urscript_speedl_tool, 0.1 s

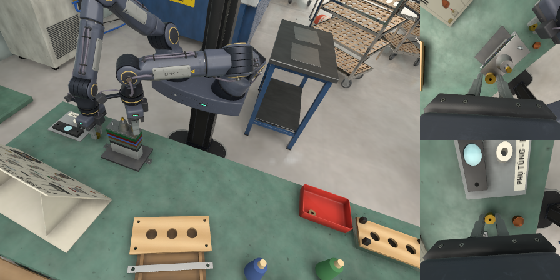R -345 750 670, 1 100 0, 31 0 95, 24. L -165 605 588, 0 100 0, -36 0 93, 33. Base. Camera 1576, 11 73 68, 99 -16 0

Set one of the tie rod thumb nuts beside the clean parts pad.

speedl(in_tool([0.000, 0.000, 0.000, 0.03, 0.02, 0.01]), a=5) # right
rq_move(117) # right
speedl(in_tool([0.000, 0.000, 0.000, 0.00, 0.00, 0.00]), a=5) # left
rq_move(255) # left
set_base([0.000, 0.000, 0.00])
